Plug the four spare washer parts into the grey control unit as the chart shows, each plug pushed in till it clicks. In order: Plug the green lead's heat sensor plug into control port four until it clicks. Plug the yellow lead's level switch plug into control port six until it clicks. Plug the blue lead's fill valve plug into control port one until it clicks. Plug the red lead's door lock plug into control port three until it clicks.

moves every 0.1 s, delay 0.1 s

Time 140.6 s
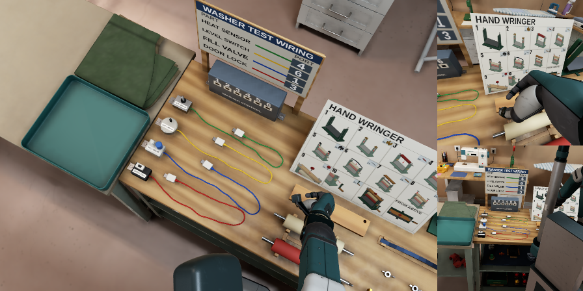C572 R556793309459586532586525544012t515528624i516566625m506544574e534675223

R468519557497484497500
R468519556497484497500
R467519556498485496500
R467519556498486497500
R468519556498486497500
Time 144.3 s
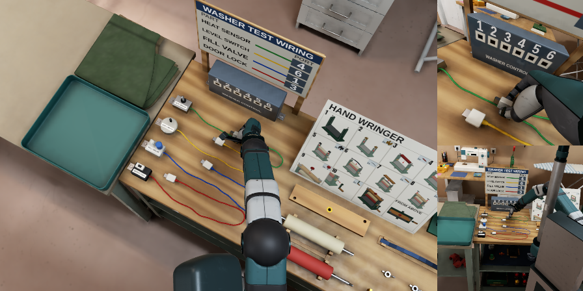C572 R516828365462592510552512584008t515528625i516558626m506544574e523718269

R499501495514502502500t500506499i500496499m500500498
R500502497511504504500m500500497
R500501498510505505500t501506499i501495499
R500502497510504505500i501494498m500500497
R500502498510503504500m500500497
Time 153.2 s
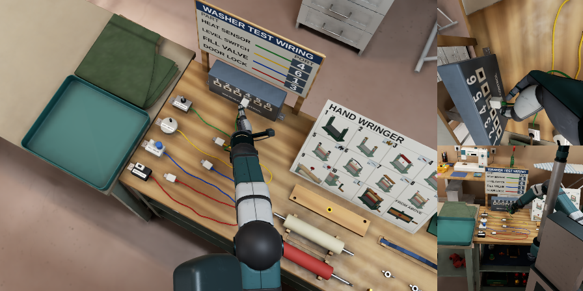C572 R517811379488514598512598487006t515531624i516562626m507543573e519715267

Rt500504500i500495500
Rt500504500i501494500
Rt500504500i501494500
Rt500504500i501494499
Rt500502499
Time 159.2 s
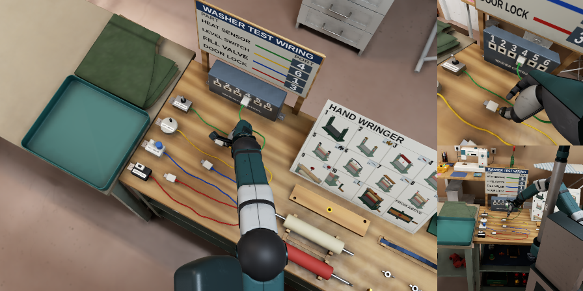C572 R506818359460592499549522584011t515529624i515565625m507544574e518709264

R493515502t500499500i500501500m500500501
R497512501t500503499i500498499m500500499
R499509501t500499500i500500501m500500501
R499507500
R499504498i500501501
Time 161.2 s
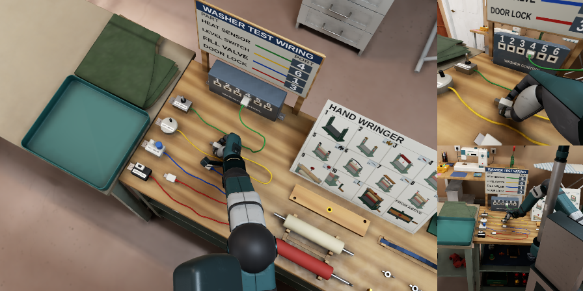C572 R499828356455585528550499587006t515529624i516556626m507544572e515713266

R500501498510503504500
R501502498510503504500
R501502498509502504500
R500502498509502504500
R500502498509502505500
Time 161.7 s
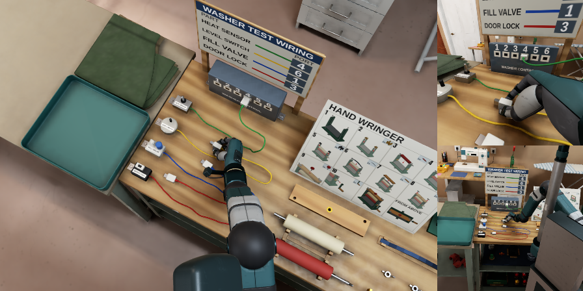C572 R499828356450575544554488583006t515529625i516556626m507544569e515716268

R500502499509502505500
R500503499508502506500
R500503498508502506500
R501503498509503509500
R501504499509504511500
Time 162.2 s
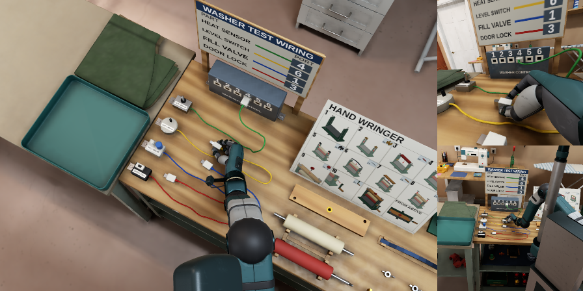C572 R499828356446562557559480578006t516529625i516556626m507544569e515722270

R501503499506502508500
hold
R500501500
R500501500500500500500
Rt500507498i501491497m500500499
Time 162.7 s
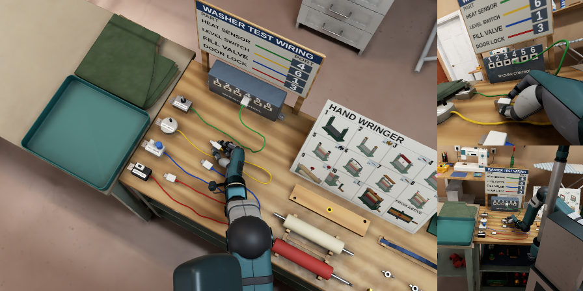C572 R499829356442551564564480574006t516529625i516556626m507544569e515727272

Rt501512497i502487496m500500498
R501499500499500501500t501516495i503482493m500500497
R504491502495503506500m500500497
R509482505491506513500m500500497
R513476506487510519500t501516495m500500497
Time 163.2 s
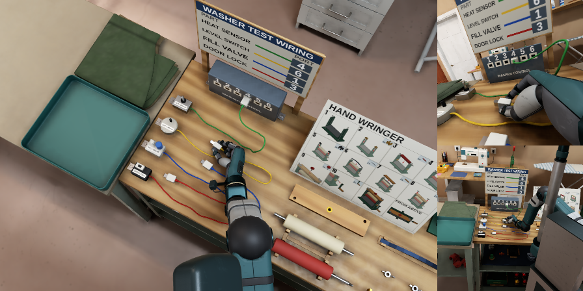C572 R500827356441550563566485573005t516530625i517555626m507544567e516725271

R516475506485513524500
R518479505486516526500
R519484503488517527500t502517495m500501499
R520487502490519527500
R521488501491520526500
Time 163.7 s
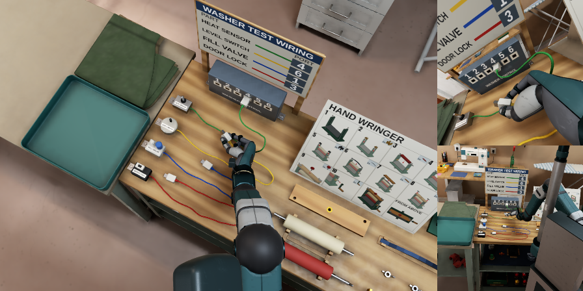C572 R509815359438536570578538549005t515530624i518555626m507544563e520709264

R521489500492520526500
R520491500493521526500
R519493502494521526500
R519494504495522526500
R518497507497522526500
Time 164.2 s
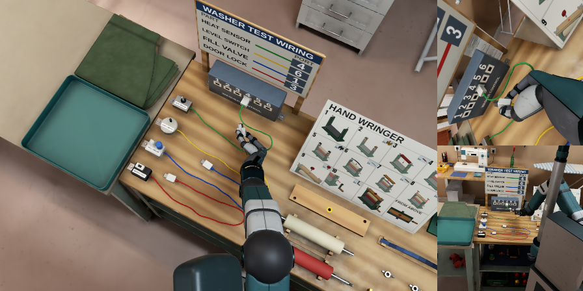C572 R520809360455519588561578514005t515530624i518555626m507545563e523704261

R517499511499522525500
R517503515499522525500
R517506519500522524500
R514507517501518520500
R510507512500512514500
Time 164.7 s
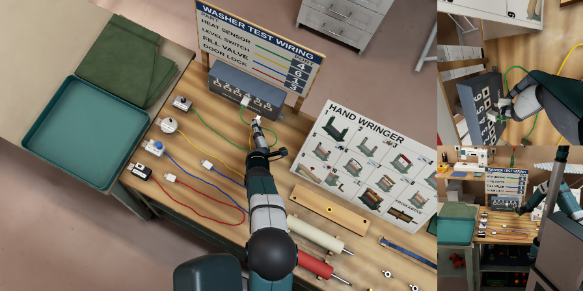C572 R530810368488507599521598496005t515530624i518555626m507545563e525709264

R505503506500506507500
R502500502
hold
hold
hold
hold
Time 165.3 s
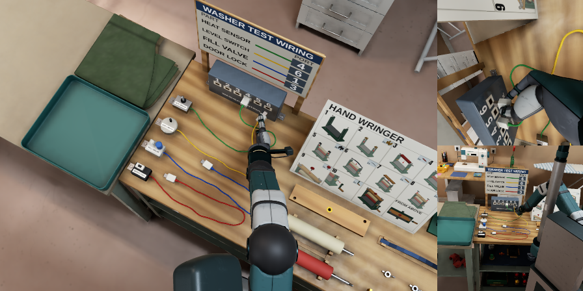C572 R532812371496505600511599495005t515530624i518555626m507545563e525711265

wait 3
R501506507504500500500
R503510513508500500500
R503508511506501500500
R503502506
R502500503
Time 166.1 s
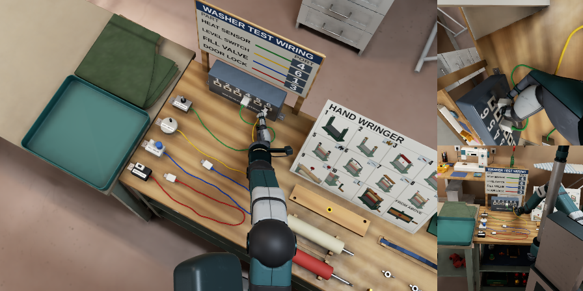C572 R534814375497498600511599502005t515530624i518555626m507545563e526717268

R502500503
R503499503
R504496502
R505495502500501500500
R504494501
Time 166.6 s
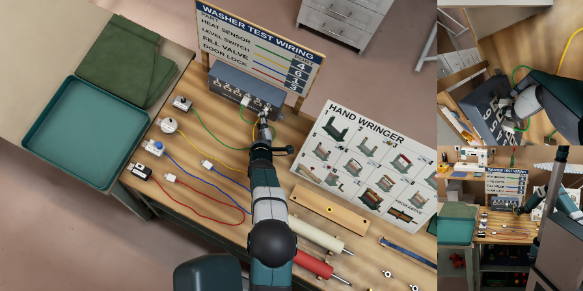C572 R535814376497498600512599502005t513530624i518555626m507545563e526717268

R505493502501501500500
R505494503502501500500
R505495503503501500500
R504497504503500500500
R504496505500500500500
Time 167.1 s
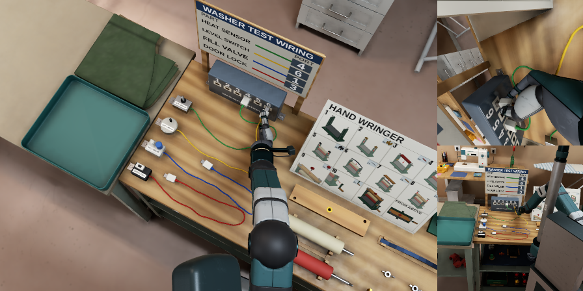C572 R535813375498496600511599504004t513532624i517557626m507545563e526716268

R503495506497500500500
R504494506499500500500
R504495506502500500500
R504496506
R504497506501500500500
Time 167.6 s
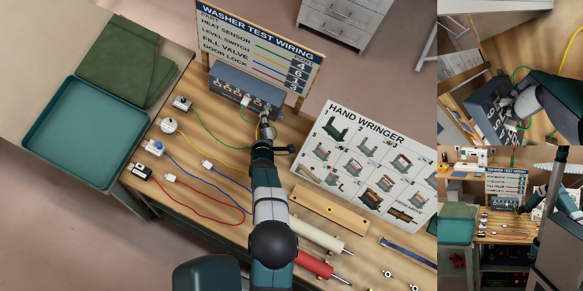C572 R536812376498498600512599502004t513532624i517557627m507545563e526716268

R504497506500500500500
hold
hold
hold
R504496505508501500500
R504495504513501499500
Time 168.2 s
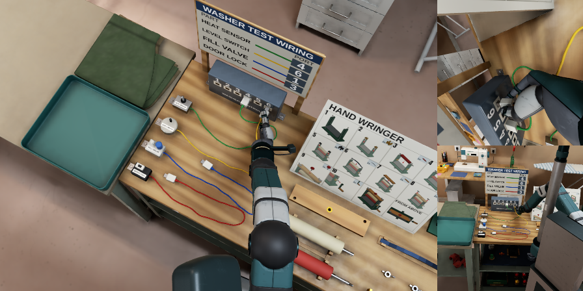C572 R536813376498499600512599502004t513532624i517557626m507545563e526716268

R505494504511500499500
R505493504507501499500
R505494505502501500500
R504494506498501500500
R503493507500500500500
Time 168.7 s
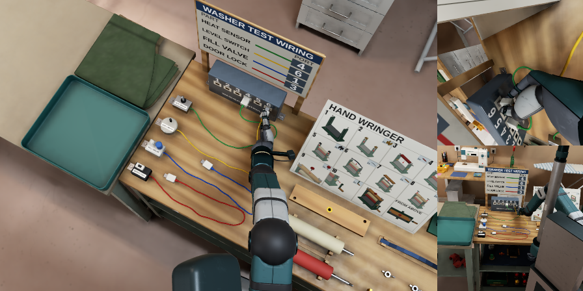C572 R536812376498487599512598513004t513533624i517558627m507545563e527719269

R503493507504500500500
R504494507
R505494507502500500500
hold
R503494505501500500500
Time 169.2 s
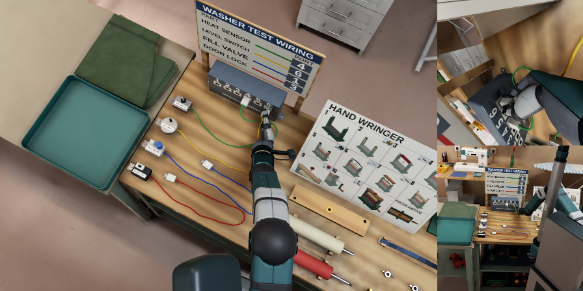C572 R537812377498486599512598514004t514533624i517558627m507545563e527719269

hold
hold
R501496503t502512497i502482494
R500497501t502506499i501492497m500499504
Rt501499500i499502498m500497507
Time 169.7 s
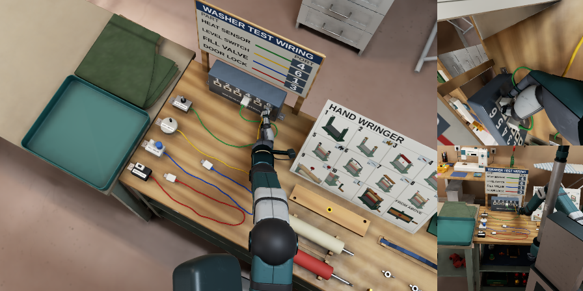C572 R536812377498486599512598514004t514532624i517558627m507545563e527719269

R500497501500500500500t501497500i499506498m500499506
R499497498496500500500t501496500i498506498m500500504
R497498494493499500500i499505499m499500504
R496498492491499500500i499503500m499500503
R496498492490499500500t500500501i500500501m499500504
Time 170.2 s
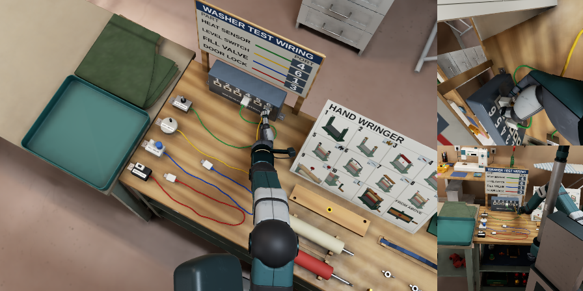C572 R535811375497495600512599506011t515528624i515566625m506543572e526715268

R496498492490499500500t500501500m500501503
R496498493491499500500t500501500
R496498493490500501500m500501502
R496498493491500501500
R497498496494499500500m500499500
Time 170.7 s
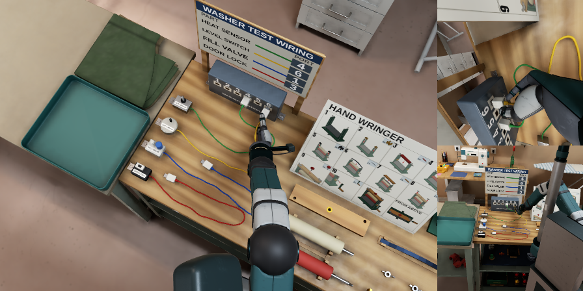C572 R533811371496511599511599489010t515529624i515565626m506544575e525711265

R499499499m500500499
R500500500
Rt500505500i501494500m500500499
hold
Ri500494500
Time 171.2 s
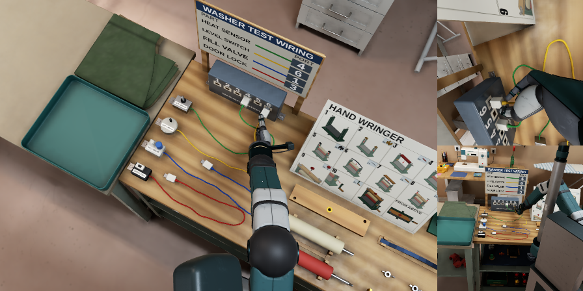C572 R533811371496515599511598486005t515532624i516561626m506544574e525709264

Rt500504500i500494500
Rt500504500i500494500
Rt500504500i501494500
Rt500504500i501498499
Rt500501500i501496499
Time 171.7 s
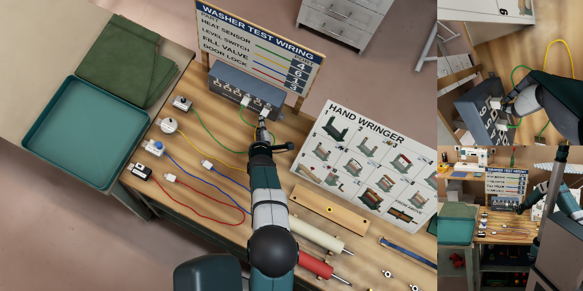C572 R533811370496515599511598486000t515537625i516556627m506544574e525709264

Rt500507498i501489497m500500499
Rt501513496i502486495m500500497
Rt501517494i502484494
R501500501m500500497
R501500502t501512496i502489496m500500497
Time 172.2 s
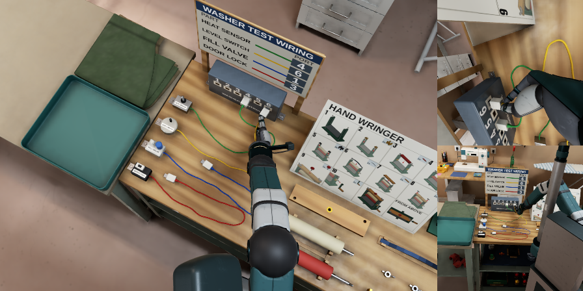C572 R533811370496515599511598486000t515537625i516553626m506544572e525709264

R502499503t501510497i502490497m500500497
R503498505500501500500t501511497i502488496m500500497
R504498507t502512496i503487495m500500497
R505498509t503514496i503485495m500500497
R506498509501501500500t503515495i503484494m500500497
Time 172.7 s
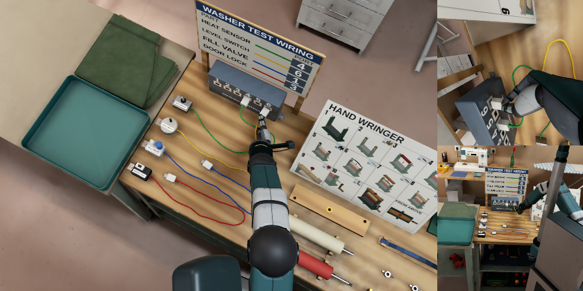C572 R533811371496515599511598485000t513538624i517553626m506544567e525710265

R506496509m500500497
R504496510
R502498510m500501498
hold
R504497509
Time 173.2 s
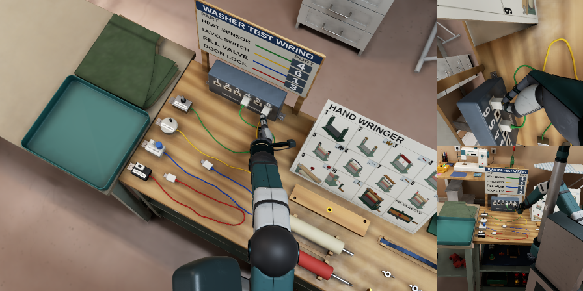C572 R534811372497515599511598485000t514539624i520554626m506544563e526711265

hold
hold
hold
R501498505t503511496i500485494
R499499500t502502498i499494497m500499504
R498500497501499500500t501492500i497508500m500500506
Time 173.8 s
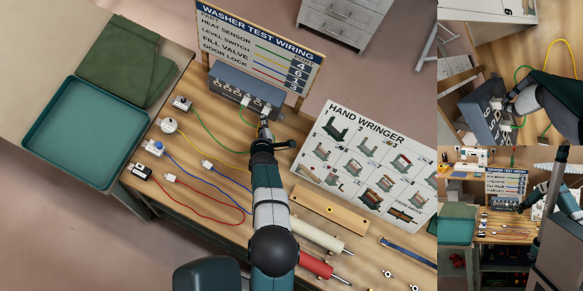C572 R534811372497515599511598485000t514539624i520554626m506545563e526710265

R497500495500498499500t501489500i497514500m500498509
R499499493497495495500t500489501i497514499m500499508
R503499493493490490500t500493501i497509499m500500506
R506498492489484485500t500498500i499502499m500500502
R507497490488480482500m500501501
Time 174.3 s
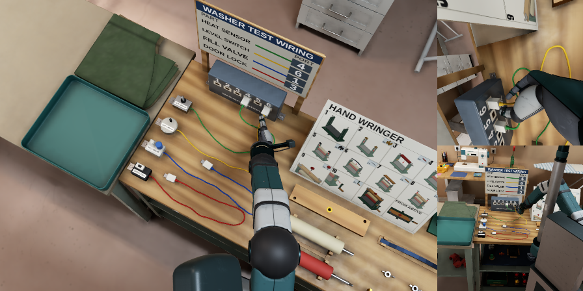C572 R534811369488523597523595481013t515527625i515567625m506543574e526707263

R507495488488478482500i500499500
R508493487488477483500
R507491488490476483500
R505490488493474483500
R501486488497473483500
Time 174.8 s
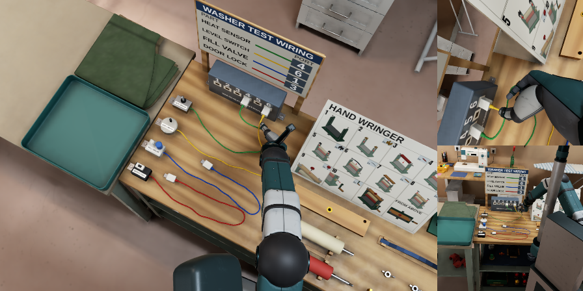C572 R536809363464547580557579479013t515528624i515567625m506544574e529703260

R498482488499473483500
R495480487500472483500
R491482485501472482500
R483489482502470482500
R474497478502469482500
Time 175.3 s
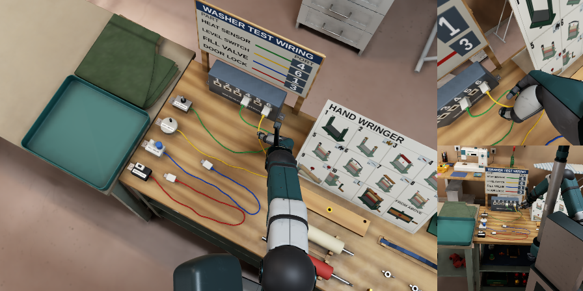C572 R534801354447564555582556515013t515528624i515567625m506544574e529694253

R464507473503470483500
R456516469503472485500
R453521468503475488500
R455522469503478490500
R463519475503483493500
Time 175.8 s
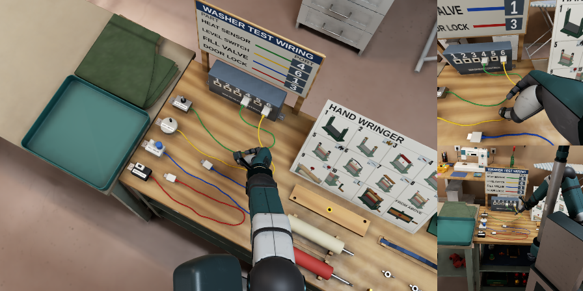C572 R515806339445579529574529560013t515528624i515567625m506544574e523690248

R474514483502489496500
R485507492
R494502497500498500500
R498500499
hold
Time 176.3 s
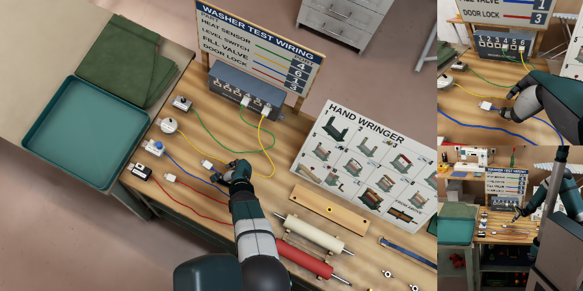C572 R504813331447582522564522574013t515528624i515567625m506544574e518690249

hold
hold
hold
R500500500
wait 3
R492506509499498499500t500501500i500499500
R484512518498495499500t500503499i500497499m500500498
R480515522498495498500t500501500i500499500m500500499
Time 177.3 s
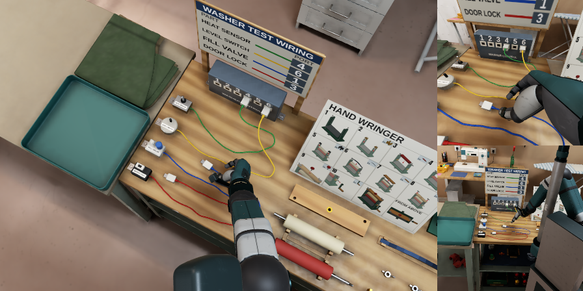C572 R502814332447582520563522574013t515528624i515567625m506544574e517692250

R481514521498495498500t500503500i500497500m500500498
R485515515499497499500t500502500i500498500m500500497
R489517509500499500500t500498500i500501500m500500501
R493516504t500499500i500501500
R497512502
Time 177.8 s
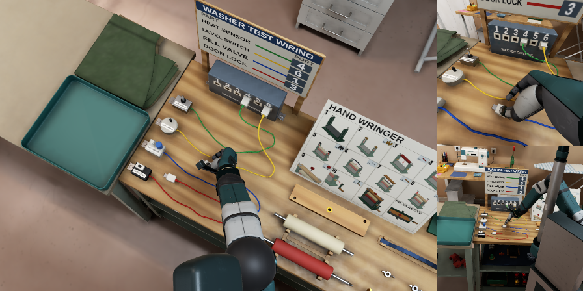C572 R494822341447584514558524578008t515530624i516564625m506544571e513701259

R499509500
R500507499500500500500
R499504498
R498502497
R498502496
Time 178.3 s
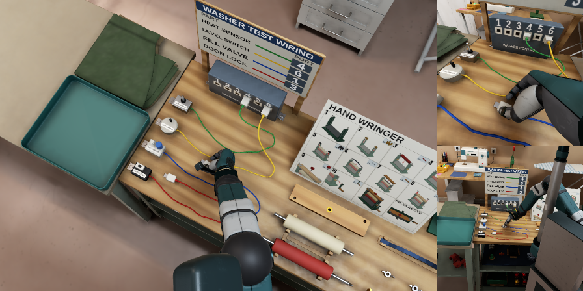C572 R492827342447584514558524578010t516530624i516565625m506544574e512705261

R498501496500499500500t499499501
R497502496
R497502496t499498500i500496500
R497502495501500501500t499500500
R498502495505501502500i500496500
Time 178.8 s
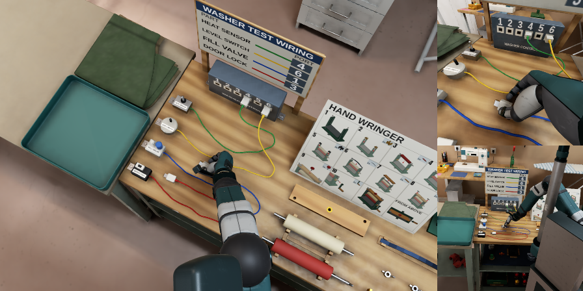C572 R491827340447583513557524579012t516528625i516565625m506544574e512704260

R498502494511502504500i500496500
R498503494515502505500i500496500
R499502495515502504500i500496500
R499501496512501504500i501495500
R499501497511501503500i501495500
